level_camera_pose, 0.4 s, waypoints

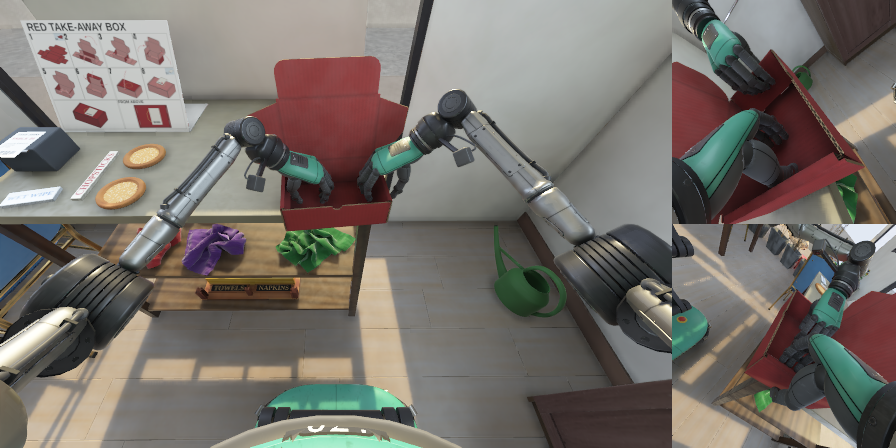R 107 417 416, -5 100 1, -99 -5 -10, 41, tips 15 20 125, 21 77 126, 4 76 125, -12 74 122, -28 76 110. L -63 450 434, 0 99 12, -99 1 -11, 40, tips 15 -19 124, 21 -75 125, 4 -75 125, -12 -75 121, -27 -77 109. Base. Head 0 45. Camera 1288, 0 79 62, 100 0 0
R527604354495600501401495490041t500500500i500500500m500500500r500500500l500500500 L484612358500599512401501489040t500500500i500500500m500500500r500500500l500500500 B500500500 E500500

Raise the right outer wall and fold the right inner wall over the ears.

R527611355500600500400500491034t500508500l500494500 L484616358501599511401502489038t506498500i501501500m500500499
